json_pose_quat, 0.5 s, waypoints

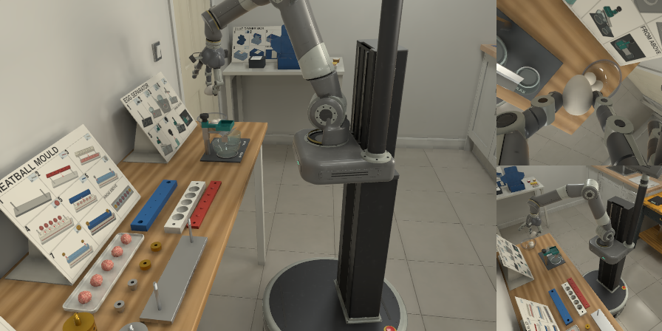R 464 -405 1103, 13 -21 -97, 47 -85 25, 34, tips 0 -33 178, 30 110 168, 0 24 191, -30 109 169. Base. Camera 331 1247 1556, 0 -89 -45, -100 2 -5
{"arm": {"position": [0.464, -0.405, 1.103], "rotation": [0.119, 0.961, 0.247, 0.037], "gripper": 0.034, "thumb": [0.000, -0.033, 0.178], "index": [0.030, 0.110, 0.168], "middle": [0.000, 0.024, 0.191], "ring": [-0.030, 0.109, 0.169]}, "base": [0.000, 0.000, 0.000]}

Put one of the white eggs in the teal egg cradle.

{"arm": {"position": [0.435, -0.298, 1.102], "rotation": [0.210, 0.842, 0.495, -0.048], "gripper": 0.019, "thumb": [0.000, -0.024, 0.176], "index": [0.030, 0.109, 0.168], "middle": [0.000, 0.009, 0.188]}}
